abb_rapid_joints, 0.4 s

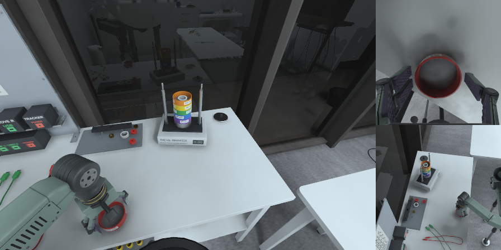R joints -105 92 90 140 89 89 108, 481 181 792, 0 0 -100, 61 -79 0, 96. Torso joints 619. Base. Head -12 42. Camera 238 -17 1356, 73 -15 -67, -21 -98 0
MoveAbsJ [-105.3,91.6,90.5,139.9,89.4,88.5,107.6], vmax, fine, tool0;
g_MoveTo 96.1;
Set_torso [619.1];
Set_base [0.0,0.0,0.0];
Set_head [-12.0,41.9];

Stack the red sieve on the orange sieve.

MoveAbsJ [-105.4,91.4,91.1,140.0,90.0,88.2,107.6], vmax, fine, tool0;
